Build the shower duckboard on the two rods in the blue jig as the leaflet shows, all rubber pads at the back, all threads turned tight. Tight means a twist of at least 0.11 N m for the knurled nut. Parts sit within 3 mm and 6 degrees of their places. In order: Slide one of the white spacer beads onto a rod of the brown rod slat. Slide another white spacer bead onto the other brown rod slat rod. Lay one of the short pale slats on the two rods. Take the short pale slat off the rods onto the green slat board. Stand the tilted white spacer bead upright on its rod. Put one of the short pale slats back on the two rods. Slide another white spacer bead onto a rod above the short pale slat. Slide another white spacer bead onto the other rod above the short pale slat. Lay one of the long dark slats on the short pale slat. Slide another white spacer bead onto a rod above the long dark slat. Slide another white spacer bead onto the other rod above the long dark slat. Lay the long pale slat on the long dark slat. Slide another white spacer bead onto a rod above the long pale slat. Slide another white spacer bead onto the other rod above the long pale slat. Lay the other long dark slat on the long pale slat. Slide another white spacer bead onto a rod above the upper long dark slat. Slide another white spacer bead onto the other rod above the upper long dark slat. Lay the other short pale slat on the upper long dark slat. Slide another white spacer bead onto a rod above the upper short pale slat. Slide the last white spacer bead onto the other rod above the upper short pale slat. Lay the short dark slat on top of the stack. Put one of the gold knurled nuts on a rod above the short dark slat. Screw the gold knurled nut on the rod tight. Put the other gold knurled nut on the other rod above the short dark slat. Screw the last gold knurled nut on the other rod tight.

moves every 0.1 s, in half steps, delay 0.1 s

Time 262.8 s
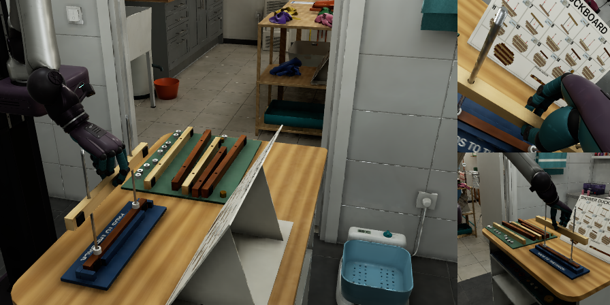C526 R435633480501600500595499469013t515532624i524560625m507561625r490543556l478542551e385519541

R499588503
R499584503e502550454
R499566503
R499546503
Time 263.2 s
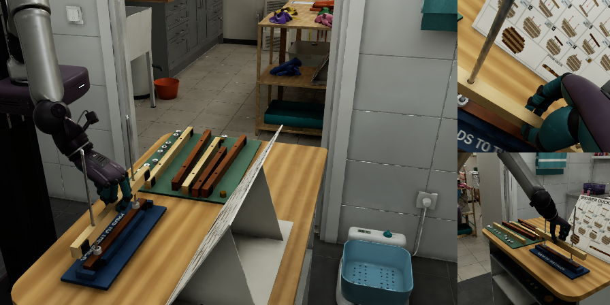C526 R435649480501600500595499469013t515532624i524560625m507561625r490543556l478542551e385528533

R499522503
R499508503
hold
hold
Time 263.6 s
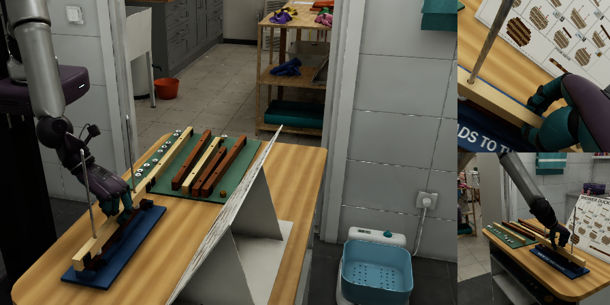C526 R435653480501600500595499469013t515532624i524560625m507561625r490543556l478542551e385530531

Rt502512496i499492497m499496498
Rt501504499i500497499m500499499
Rt500499500i500501500m500501500
Rt500497500i500503500m500503500
